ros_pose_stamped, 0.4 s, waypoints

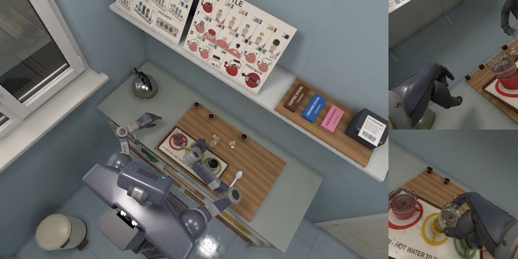R 466 35 965, 8 17 -98, 100 -1 8, 60, tips 15 10 125, 24 85 125, 6 84 125, -10 43 56, -22 42 51. L 456 343 952, 66 -24 -71, -66 24 -71, 32, tips 15 -14 125, 15 -79 126, 6 -44 74, -10 -40 66, -22 -39 60. Base. Camera -5 -210 2347, 37 22 -91, 60 -80 5
right_pose: {position: {x: 0.4664, y: 0.0355, z: 0.9650}, orientation: {x: -0.705, y: -0.703, z: -0.089, w: 0.030}}
right_gripper: {position: 0.0596}
right_thumb: {thumb_x: 0.0149, thumb_y: 0.0099, thumb_z: 0.1245}
right_index: {index_x: 0.0242, index_y: 0.0847, index_z: 0.1252}
right_middle: {middle_x: 0.0058, middle_y: 0.0844, middle_z: 0.1253}
right_ring: {ring_x: -0.0104, ring_y: 0.0429, ring_z: 0.0557}
right_little: {little_x: -0.0222, little_y: 0.0420, little_z: 0.0509}
left_pose: {position: {x: 0.4556, y: 0.3427, z: 0.9518}, orientation: {x: -0.530, y: 0.757, z: -0.313, w: 0.219}}
left_gripper: {position: 0.0324}
left_thumb: {thumb_x: 0.0152, thumb_y: -0.0141, thumb_z: 0.1247}
left_index: {index_x: 0.0151, index_y: -0.0791, index_z: 0.1257}
left_middle: {middle_x: 0.0064, middle_y: -0.0439, middle_z: 0.0738}
left_ring: {ring_x: -0.0100, ring_y: -0.0402, ring_z: 0.0659}
left_little: {little_x: -0.0216, little_y: -0.0388, little_z: 0.0596}
base: {forward: 0.0000, left: 0.0000, turn_left: 0.000}

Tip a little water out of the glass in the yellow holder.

right_pose: {position: {x: 0.4672, y: 0.0370, z: 0.9432}, orientation: {x: -0.705, y: -0.703, z: -0.089, w: 0.030}}
right_gripper: {position: 0.0449}
right_thumb: {thumb_x: 0.0171, thumb_y: 0.0461, thumb_z: 0.1165}
right_index: {index_x: 0.0229, index_y: 0.0683, index_z: 0.1234}
right_middle: {middle_x: 0.0058, middle_y: 0.0655, middle_z: 0.1212}
right_ring: {ring_x: -0.0106, ring_y: 0.0432, ring_z: 0.0554}
right_little: {little_x: -0.0218, little_y: 0.0420, little_z: 0.0511}
left_pose: {position: {x: 0.4554, y: 0.3427, z: 0.9519}, orientation: {x: -0.530, y: 0.757, z: -0.313, w: 0.220}}
left_gripper: {position: 0.0319}
left_index: {index_x: 0.0153, index_y: -0.0797, index_z: 0.1257}
left_middle: {middle_x: 0.0065, middle_y: -0.0440, middle_z: 0.0735}
left_ring: {ring_x: -0.0100, ring_y: -0.0406, ring_z: 0.0654}
left_little: {little_x: -0.0213, little_y: -0.0388, little_z: 0.0597}
base: {forward: 0.0000, left: 0.0002, turn_left: 0.000}
